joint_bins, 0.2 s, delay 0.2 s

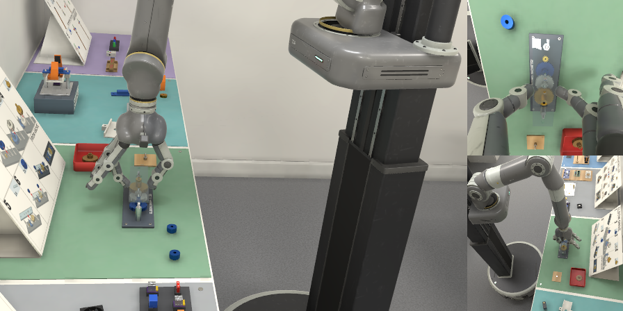R joints 12 58 1 115 7 7 -11, 494 -79 832, 2 2 -100, 98 -19 2, 38, tips 0 -32 176, 30 106 172, 0 28 177, -30 101 174. Torso joints 935. Camera 749 1143 1502, -33 -84 -43, -94 33 10

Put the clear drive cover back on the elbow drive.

127 130 128 127 128 127 129 38 128 128 128 128 128 128 128 128 128 128 128 128 128
